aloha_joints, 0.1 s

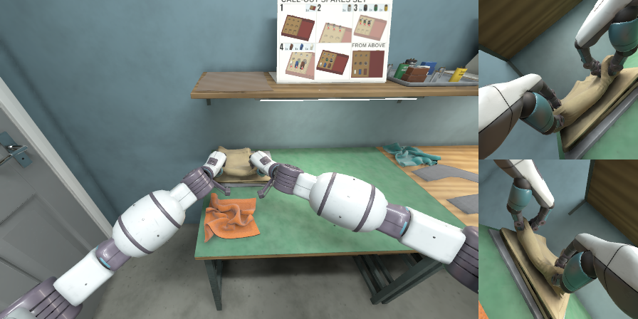R joints 81 42 -71 103 3 -42 50, 856 -82 871, 58 1 -81, 71 49 51, 3, tips 24 47 153, 31 71 155, 6 71 154. L joints 61 31 -44 104 -4 -51 43, 856 88 871, 58 1 -82, -79 23 -56, 4, tips 22 -47 152, 30 -71 154, 6 -71 154. Torso joints 434. Base. Head 0 37. Camera 224 0 1402, 80 0 -60, 0 -100 0
[1.065, 0.537, -0.776, 1.818, -0.077, -0.894, 0.749, 0.04, 0.022, -0.047, 0.152, 0.030, -0.071, 0.154, 0.006, -0.071, 0.154, 1.412, 0.737, -1.232, 1.797, 0.058, -0.725, 0.865, 0.03, 0.024, 0.047, 0.153, 0.031, 0.071, 0.155, 0.006, 0.071, 0.154, 0.434, 0.000, 0.000, 0.000, 0.000, 0.648]

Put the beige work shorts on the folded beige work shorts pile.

[1.066, 0.524, -0.768, 1.805, -0.068, -0.919, 0.758, 0.00, 0.024, -0.069, 0.143, 0.029, -0.055, 0.148, 0.006, -0.063, 0.150, 1.391, 0.724, -1.208, 1.795, 0.052, -0.776, 0.906, 0.00, 0.025, 0.071, 0.143, 0.029, 0.053, 0.147, 0.006, 0.063, 0.150, 0.434, 0.000, 0.000, 0.000, 0.000, 0.648]
